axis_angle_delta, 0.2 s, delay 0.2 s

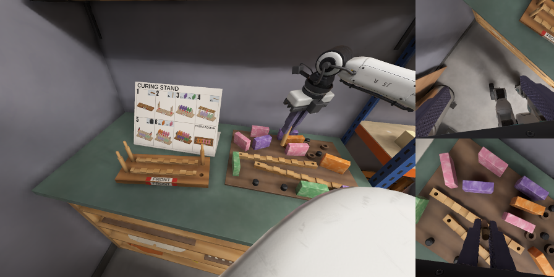R 350 -579 175, 19 -8 -98, -36 -93 1, 14. L 480 215 404, 0 0 -100, 0 -100 0, 128. Base. Head -36 40. Camera 139 -50 532, 62 -45 -64, -59 -81 0

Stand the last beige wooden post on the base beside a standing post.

right position: 3.6 9.7 -0.2; rotation: 0.83 -0.12 0.55 0.6; gripper: 0.0
left position: 0.0 0.0 0.0
base: 0.0 0.0 0.0
